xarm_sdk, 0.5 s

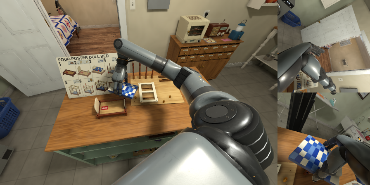R 541 -199 188, 0 1 -100, -59 81 1, 95, tips 17 -8 123, 29 104 124, 6 103 125, -13 42 57. L 431 153 630, 68 -73 13, -71 -59 38, 96, tips 17 13 122, 29 -106 123, 6 -107 125, -18 -107 121. Base. Head -33 50. Camera 115 -42 659, 54 -35 -76, -54 -84 0
right.set_servo_cartesian([540.5, -199.2, 187.7, 179.6, 0.1, -144.0])
right.set_gripper_position(838)
right.move_thumb(16.9, -7.7, 123.2)
right.move_index(28.9, 104.2, 124.1)
right.move_middle(5.6, 102.8, 124.9)
right.move_ring(-13.5, 42.3, 56.8)
left.set_servo_cartesian([430.9, 152.6, 630.2, 71.5, -66.1, 59.9])
left.set_gripper_position(850)
left.move_thumb(16.8, 12.6, 122.0)
left.move_index(29.1, -106.0, 123.5)
left.move_middle(5.6, -106.9, 124.6)
left.move_ring(-18.0, -107.0, 121.0)
base.move(0.0, 0.0, 0.0)
head.move(-32.8, 49.8)

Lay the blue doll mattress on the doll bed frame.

right.set_servo_cartesian([556.4, -114.0, 152.6, 179.9, 0.0, -116.5])
right.set_gripper_position(707)
right.move_thumb(17.9, 11.8, 126.0)
right.move_index(27.9, 95.7, 126.9)
right.move_middle(5.6, 95.1, 125.6)
right.move_ring(-13.3, 41.5, 57.3)
left.set_servo_cartesian([430.8, 153.1, 630.2, 71.4, -66.1, 59.9])
head.move(-32.6, 49.7)
